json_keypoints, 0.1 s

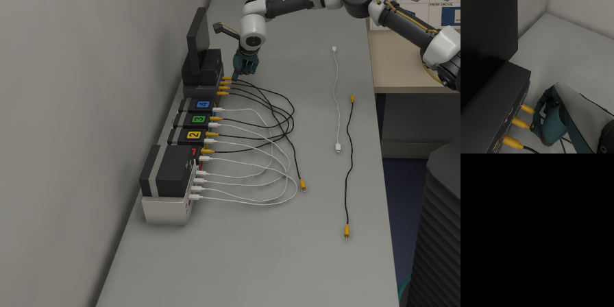R 467 -704 885, 39 2 -92, -49 -84 -23, 0, tips 17 37 106, 19 52 108, 7 44 70, -10 40 63, -21 39 57. Base. Camera 1007 758 1815, -26 -75 -62, -92 38 -8
{"arm": {"points": [419.9, -706.4, 995.9, 471.7, -695.6, 887.7, 461.8, -712.3, 883.2], "thumb": [17.3, 36.5, 105.9], "index": [19.4, 51.7, 108.0], "middle": [6.8, 43.7, 70.5], "ring": [-9.7, 39.8, 62.7], "little": [-20.9, 39.3, 56.8]}, "base": [0.0, 0.0, 0.000]}

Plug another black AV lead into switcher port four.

{"arm": {"points": [421.7, -707.5, 996.7, 473.8, -696.7, 888.6, 463.9, -713.5, 884.1], "thumb": [18.4, 42.0, 104.1], "index": [20.2, 46.1, 104.9], "middle": [6.8, 43.7, 68.3], "ring": [-9.7, 40.8, 60.8], "little": [-20.9, 39.3, 54.8]}}
